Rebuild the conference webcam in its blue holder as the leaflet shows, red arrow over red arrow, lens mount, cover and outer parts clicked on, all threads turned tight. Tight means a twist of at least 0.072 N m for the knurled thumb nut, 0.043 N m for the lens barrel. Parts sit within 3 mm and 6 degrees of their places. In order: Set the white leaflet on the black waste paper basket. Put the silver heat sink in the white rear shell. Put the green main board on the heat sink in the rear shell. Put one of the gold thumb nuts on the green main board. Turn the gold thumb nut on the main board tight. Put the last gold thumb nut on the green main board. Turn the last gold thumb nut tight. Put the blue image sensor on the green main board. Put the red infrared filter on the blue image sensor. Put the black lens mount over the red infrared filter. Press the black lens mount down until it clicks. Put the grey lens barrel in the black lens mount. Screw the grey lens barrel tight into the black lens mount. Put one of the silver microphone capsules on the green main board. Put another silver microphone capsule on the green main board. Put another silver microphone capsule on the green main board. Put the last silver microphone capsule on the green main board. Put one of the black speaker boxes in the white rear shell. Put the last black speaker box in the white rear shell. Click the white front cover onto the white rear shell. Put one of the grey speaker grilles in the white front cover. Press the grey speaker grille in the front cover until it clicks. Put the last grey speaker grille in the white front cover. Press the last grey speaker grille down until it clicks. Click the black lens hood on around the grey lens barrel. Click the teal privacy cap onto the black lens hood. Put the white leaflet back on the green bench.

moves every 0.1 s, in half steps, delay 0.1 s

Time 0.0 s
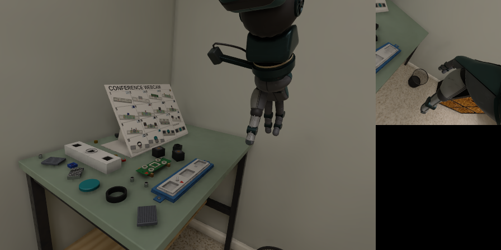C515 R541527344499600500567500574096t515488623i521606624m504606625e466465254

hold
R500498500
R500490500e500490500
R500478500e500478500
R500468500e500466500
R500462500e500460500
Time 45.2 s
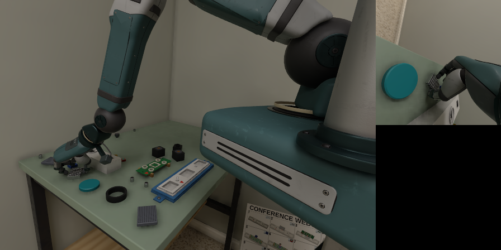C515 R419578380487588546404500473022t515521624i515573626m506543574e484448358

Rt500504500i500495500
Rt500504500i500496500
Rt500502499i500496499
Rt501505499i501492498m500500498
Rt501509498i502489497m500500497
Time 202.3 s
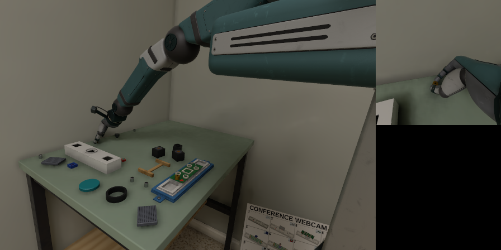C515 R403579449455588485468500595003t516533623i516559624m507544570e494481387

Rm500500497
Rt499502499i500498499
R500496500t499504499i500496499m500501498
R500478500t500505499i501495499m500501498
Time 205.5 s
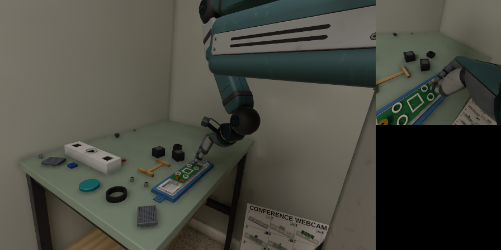C515 R513570400452588504508500600003t516534624i516560625m507545563e517451412

Rm500500503
hold
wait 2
R500506500
R498510499
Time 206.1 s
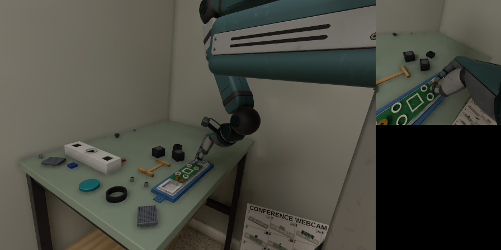C515 R514570400452588504508499600003t516534624i516560625m507545566e517452412

R498512499
R500510500
hold
R500502500
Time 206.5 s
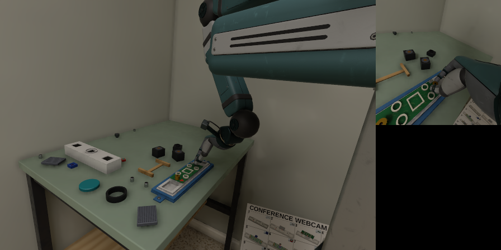C515 R513572400452588504508500600003t516534624i516560625m507545566e517453412

hold
hold
R495500503501472473500t500503499i500497499
R490500506504442445500t500501500i500499500
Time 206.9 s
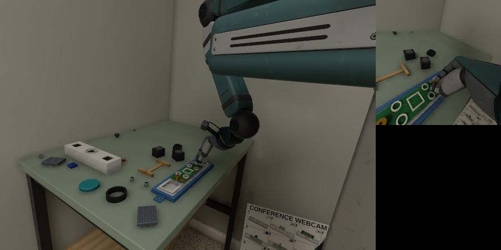C515 R513572400454589503506499600003t516534624i516560625m507545566e517454412

R488500505513422435500t500499500i500501500
R487500501521410435500t500497500i500503500
R487498494530404440500t499497500
R490502489541404447500
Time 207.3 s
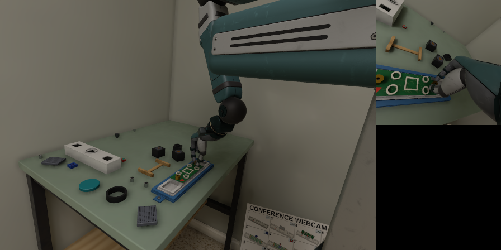C515 R513573401505600505439499580008t517531624i515563625m507545566e512439408

R493504486554406454500
R494506482562412461500t499505500i501495500m499499508
R495506480561432473500t499505500
R497506481546456483500i501495500
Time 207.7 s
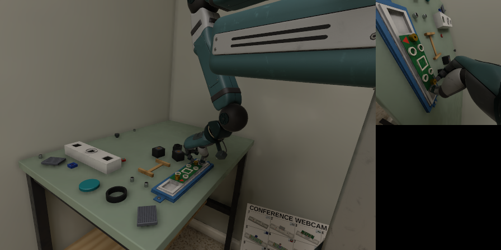C515 R513572401516586549406499534006t516532624i515562625m506544570e507447405

R497504489500496500500t500503499i501497499
R495500503455538515500t501507498i501494498m500500498
R499498510435568528500t502513496i502490497m500500497
R503500511434586536500t502514495i502489496m500500497
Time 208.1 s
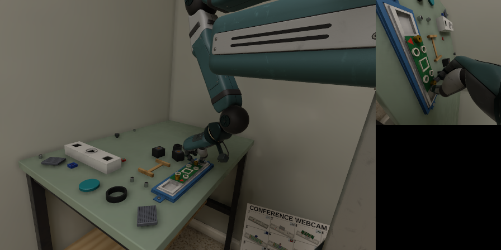C515 R512572400516590541409498540003t514533624i516559625m506544573e505448404

R506500510445594545500m500500497
R510502509455598552500t505514496m500500497
R513502506466598559500m500500497
R514502502475594564500t505510498i501492498
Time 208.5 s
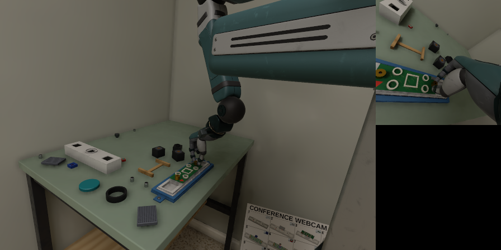C515 R513572401494600499456498590001t511535624i516558624m506544569e512440408

R513504499486578560500t501503499i500497499m500500501
R509504498494552546500t500498500i500500499m500500502
R500502500501504502500t500496500i500502500
R493500504504456462500
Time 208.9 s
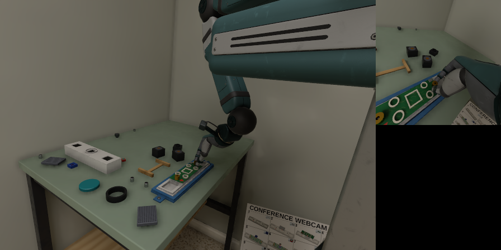C515 R513573400459591501501500600003t511534624i516560625m506544570e516450411

R489498503513426441500i500501500
R488498499523412438500i500500499
R489498495532406442500t500499500i500501500m500500501
R490500489541404447500t502499500m500500502
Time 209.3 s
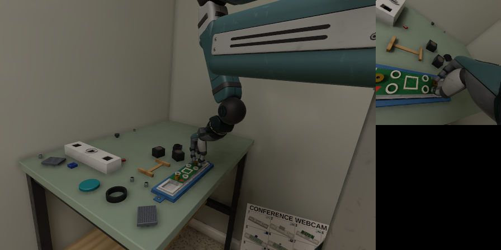C515 R513573401505600506439498579007t511531624i515562624m506544570e512439408

R493502486554408454500
R494506482562414463500t503504501i500497501m500499503
R495506480561432473500
R497506481546454483500t502504500i501496500m500500502
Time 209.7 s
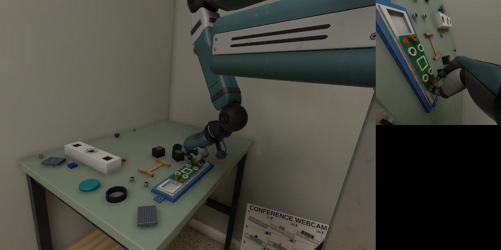C515 R513572401515583554404499529004t514533625i515561626m506543574e506451405

R497504489500496500500t502505499i501494499m500501500
R497500503457538515500t501501500i501498500
R499498510435568528500t501502500i500498500
R503500511434586536500i500498499m500500501
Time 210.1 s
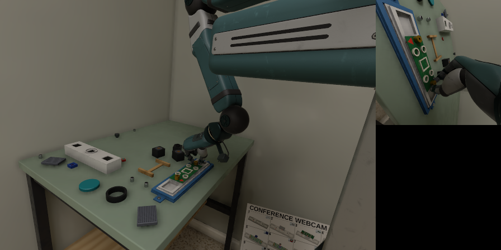C515 R512572400516593534412498547004t514532625i516559626m506544574e507444405

R508502510445594545500t502504499
R510504509455598552500t502505499
R513506506466598559500
R516506502475594564500t502505499i500498500
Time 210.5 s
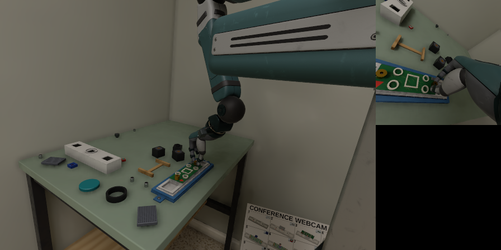C515 R512572400493600499456498590004t514533625i516559625m506544575e512439408

R515506500484578560500t503506499
R513506499493558550500t503505498
R508504500499532529500t503505498i501496499
R506502502501512511500t502505498
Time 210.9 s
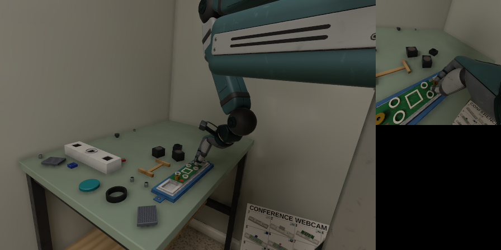C515 R513573400455589502505500600003t515534625i515560626m506544575e516451411

Ri501495499
R502500501499502502500t501506499
R500500500
Rt501507499i500495498
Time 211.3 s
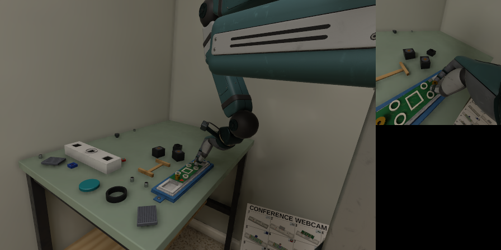C515 R513573401453588504507500600003t516534624i516560626m506544575e517453412

R500500500501496496500t501501499i499501498
R495498503501472473500t501499499i499502498
R489498503505444450500t501499498i500502498
R487496503512422439500t500498499i500502499
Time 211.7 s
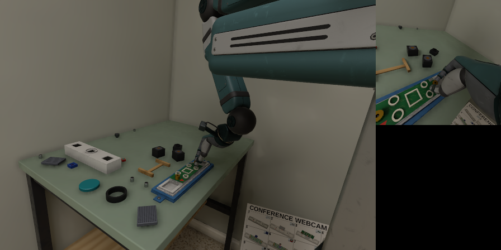C515 R513573401471596497486498599004t517533624i516561624m506544575e516446411

R488496499521410437500t500498500i500503501
R489498493532404442500t499498500i500504501
R490500489542404449500t499504499i501498500m500499498
R493504488553408456500t499509498i501492498m500500497
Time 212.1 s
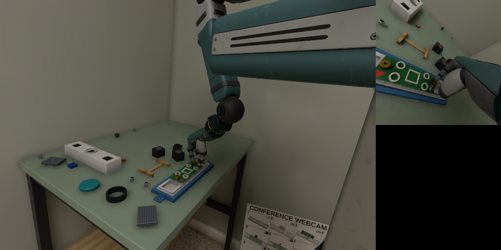C515 R513573401512598516426498567007t516532623i515565625m506544574e510440407

R494506484562414461500m500500497
R497506481559432472500t500508498i502491497m500500497
R497506481546454483500t501508498i502491497m500500497
R496504493502498501500t501508498m500500497
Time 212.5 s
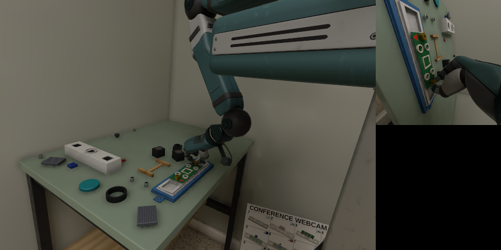C515 R513573400514581557403499525001t515536623i516560624m506544571e505451404

R498498506457540515500t502510497m500500497
R499496510437568529500t504511497i501495499m500500497
R501496511434586536500m500500497
R505498512445594545500m500500497
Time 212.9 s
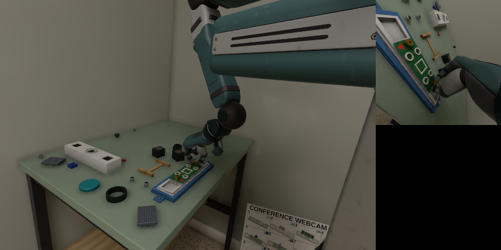C515 R512573400515595527416498554002t513535623i516559623m507544567e507445405

R508500510455598552500
R511500507466598559500t505511497m500500497
R514502504475594564500t504508498i500495499m500500498
R512504501486578560500t501502499i500498499m500500501
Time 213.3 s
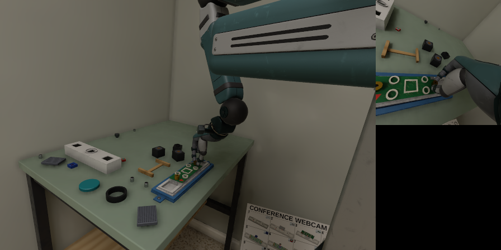C515 R513572400482598496472499596001t513536623i516560624m507544564e514441409

R508504500496552547500t499498500i500500499
R501502502501504502500
R495498505504456462500
R489498503513426441500
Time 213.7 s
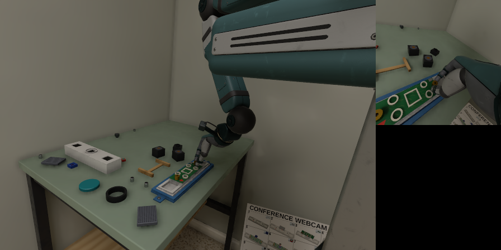C515 R513573401471596497486499599004t513533623i516561623m507544565e516446411

R488498499523410438500t500501500
R487498494532404442500
R490500491541404447500t501502500
R493502486554408454500i501499501
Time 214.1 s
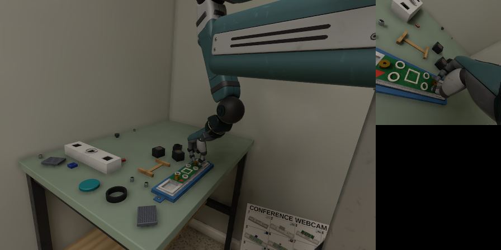C515 R513573401509599510432499573004t513533624i516561623m507544565e512440408

R493504481562414463500t503502501i500501502m499499509
R495506480561432473500t502501501i500500502
R496508482546456483500i500499501
R496504493500498500500t501502500i500499500m500501502
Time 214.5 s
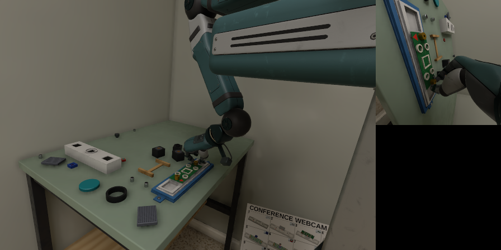C515 R512572400513578561403499522003t515534625i515561625m506543574e504455404

R497500505457540515500t501507498i501495498m500501499
R501498511437568529500t502513496i502491497m500500497
R503500511434584536500t503514495i502490496m500500497
R506500510443594545500t503515495i501490497m500500497
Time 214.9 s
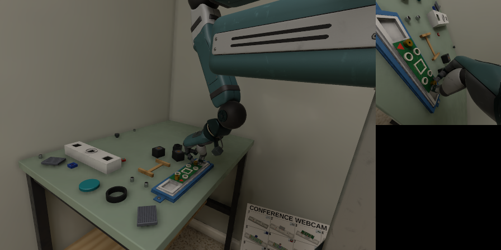C515 R512572400515595527416498554002t513534625i516559624m506544572e507444405

R510502509453598552500m500500497
R513502506466598559500t506514496m500500497
R514504502477594564500i502490497m500500497
R513504499486578560500
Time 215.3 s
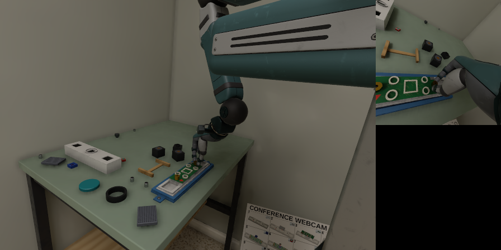C515 R513572400481598496472499596001t511536624i516559625m506544569e514441409

R511504499495556550500t507512496m500500497
R506504500499532529500
Ri501489496m500500497
hold
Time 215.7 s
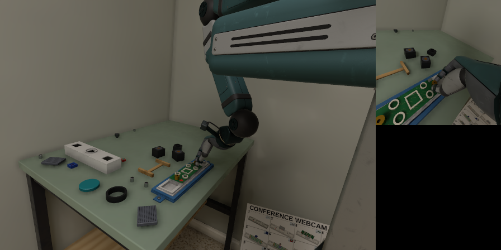C515 R514573400454589503506500600001t513536624i516559625m506544566e517453412

R499502502501502502500m500501498
hold
hold
R493500504501474473500t503509497i501492497
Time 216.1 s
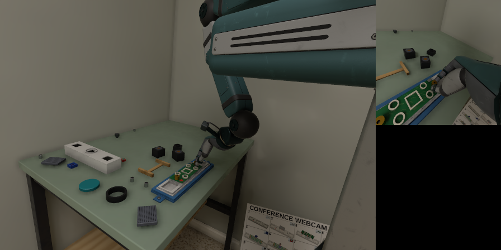C515 R514573400454589504507500600001t514536624i516559625m506545563e517453412

R488498507506442448500t501503499i500497499
R484498504513422437500t499499500i500501500
R485498500521412437500t499498500i500504500
R487498494532406442500t500498500
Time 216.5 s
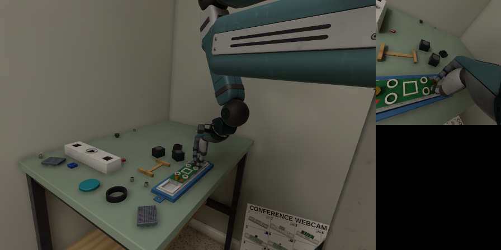C515 R513573401489599497462499593004t514533624i516560625m506545563e515443410

R490500491542404449500
R493504488554406454500i500499500
R494506482562414461500t501503500i500498501m500499511
R497506481561432473500
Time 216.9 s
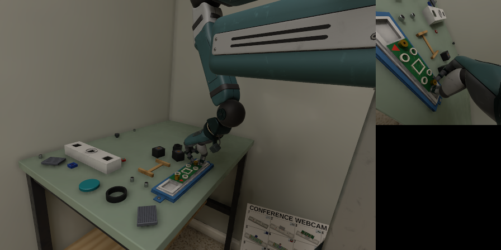C515 R513573401517589542408499539006t514533624i515563625m506544565e507447405

R497506481546456483500i500496500
R496504491500498500500t501502499
R497500503455538515500t501507498i501493498m500500499
R499498510435568528500t502512496i502489496m500500497
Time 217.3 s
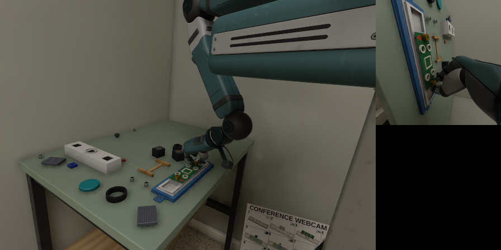C515 R512572400515583553404498529004t514533624i515560625m506544574e505454404

R503500511434584536500t502514496i502488496
R506502510443594545500m500500497
R510502509453598552500t505514496i502491497m500500497
R513502506466598559500m500500497
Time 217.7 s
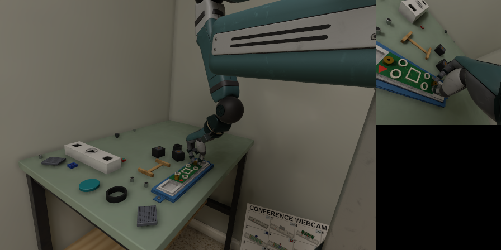C515 R512572401499600501448499585001t511535624i516558625m506544570e512439408

R514504502475594564500t505510498i501493498
R513504499486578560500t502503499i500497499m500500501
R511504499494552546500t500498500i499500500m500500502
R502502501501504502500t500496500i500502500
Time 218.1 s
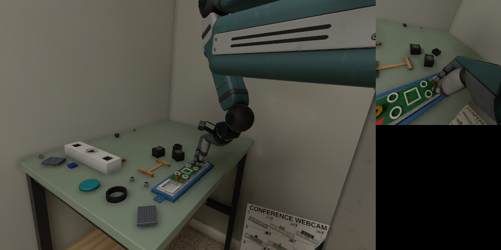C515 R513572400459591501501500600002t511534624i516560625m506544570e516450411

R493500504504456462500t500496500
R489500503513426441500
R488498499523410438500
R489498495532404442500
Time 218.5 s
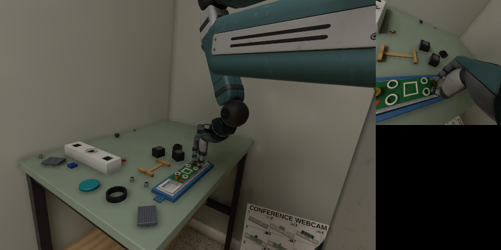C515 R513573401489599498462498593006t511531624i516561625m506544570e515443410

R492500490541406449500
R493504486554408454500i500499499
R494506482562412461500t504504501i500496500m500499504
R497506481559432472500
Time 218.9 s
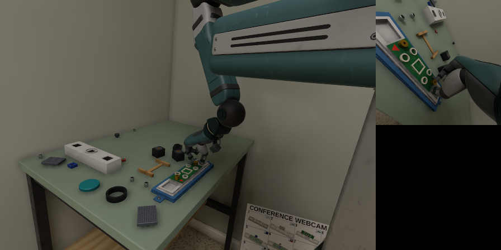C515 R513573401517589542408499539006t511531624i515561625m506544571e507447405

R497506481546456483500t504502500i500499500
R496504491500498500500t502505499i501496499m500501500
R498500501457538515500t501509497i501492497m500500497
R499498510437568529500t502514496i502487496
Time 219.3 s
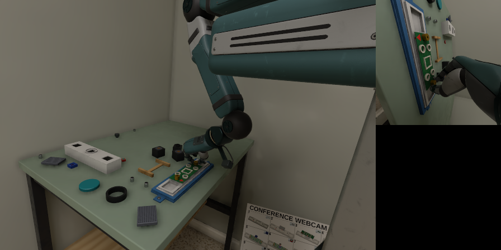C515 R512572400516587547406498534003t514534624i516559625m507544573e506449404

R503500511434586536500i502488496m500500497
R506502510443594545500m500500497
R509502506453598552500t505514496m500500497
R514502504466598559500m500500497
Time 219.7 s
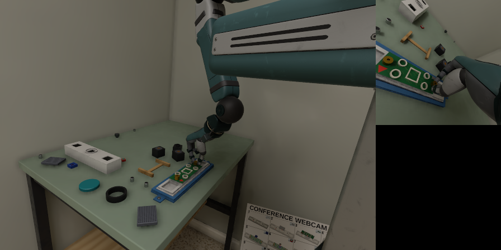C515 R512572401504600505440499580001t511534624i516557625m507544570e511439407

R514504502477594564500
R513504499486578560500t507513496m500500497
R511504499495558550500
R506504500499532529500m500500497
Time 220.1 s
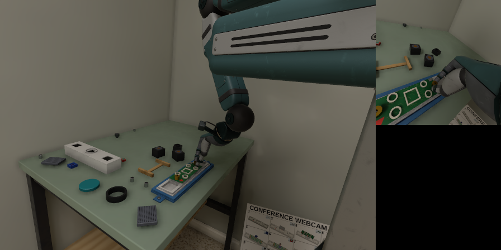C515 R513573400458591501502500600001t512535624i516559625m507544566e517451412

hold
R499502502501504504500m500501497
hold
hold
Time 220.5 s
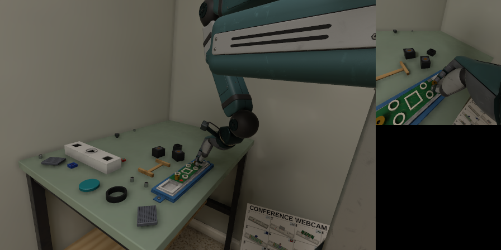C515 R514573400454588503507500600001t513536624i516559625m507544564e517453412

R493500504503472474500t504509497i501491497
R488498505506442448500t501503499i500497499
R484498504513422437500t499499500i500501500m500500501
R485498500521412437500t499497500i500503500
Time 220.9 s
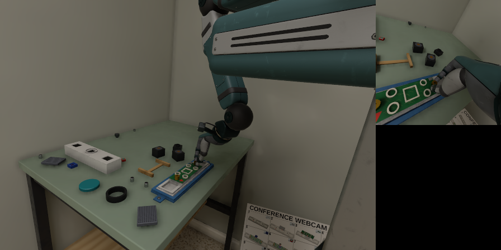C515 R513573401483598497471498596003t514534624i516559625m507545563e515443410

R487500494532406442500t500497500i500504500
R490502491542404449500t500498500
R493504486554406454500
R494506484562414461500t502504500i501497500m499499511
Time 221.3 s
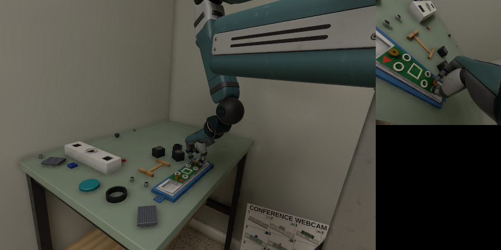C515 R513573401514596522420498560008t513531624i515563625m507545564e510440407

R497506481559432472500
R497506481546456483500
R497504489500496500500i500499500m500500502
R495500503455538515500t501506498i501495498m500500499
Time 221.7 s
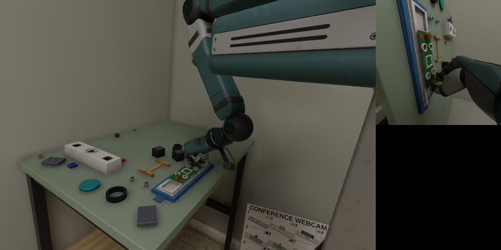C515 R512572400514580558403499525003t515534624i516560625m506544574e505454404

R499498510435568528500t502512496i502491497m500500497
R503500511434586538500t502514496i502489497m500500497
R506502510445594545500m500500497
R510502509453598552500t504513496m500500497
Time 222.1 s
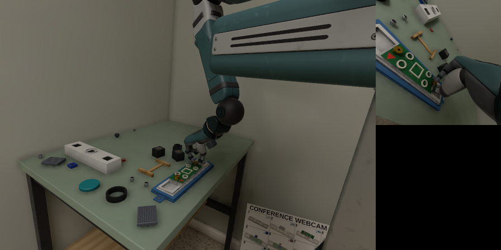C515 R512572400511598515427498568002t512534624i516558624m506544571e509441406

R513502506466598559500t506513496i501492497m500500497
R516504502475594564500t505510497i501493498
R515506500487578559500t501503499i500497499m500500501
R511504499495552544500t499498500i500500499m500500502
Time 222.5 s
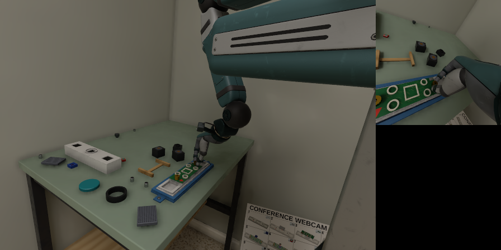C515 R513573400470595497487499599002t512535624i516559625m506544568e515444410

R502502501501504504500t499496500i500502499
R493500504506456462500t500496500i500502500
R489500503513426441500
R488500499521412437500
